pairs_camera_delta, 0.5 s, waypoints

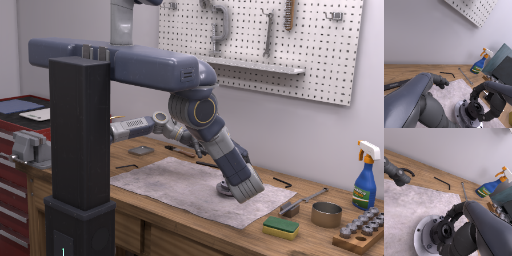R 145 158 1745, -5 97 25, 95 -3 32, 44, tips 14 17 125, 24 76 125, 6 76 125, -10 41 57, -22 41 52. L 72 93 1836, 49 66 -57, -81 11 -57, 93, tips 15 7 124, 24 -101 125, 7 -101 125, -10 -40 66, -22 -39 59. Base. Camera 677, 4 -97 -26

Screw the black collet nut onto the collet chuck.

R: position x=+0 y=+0 z=+1 rotation rx=-0.4 ry=+9.6 rz=+2.3 grip=+10 thumb thumb_x=+1 thumb_y=-4 thumb_z=+0 index index_x=+1 index_y=+5 index_z=+0 middle middle_x=+0 middle_y=+5 middle_z=+0 ring ring_x=+0 ring_y=+0 ring_z=+0 little little_x=+1 little_y=+0 little_z=+1 | L: position x=+0 y=+0 z=+0 rotation rx=+0.0 ry=+0.2 rz=-0.1 thumb thumb_x=+0 thumb_y=+0 thumb_z=+0 index index_x=+0 index_y=+1 index_z=+0 middle middle_x=+0 middle_y=+0 middle_z=+0 ring ring_x=+0 ring_y=+0 ring_z=+0 little little_x=+0 little_y=+0 little_z=+0 | base forward=+1 left=+0 turn_left=+0.0
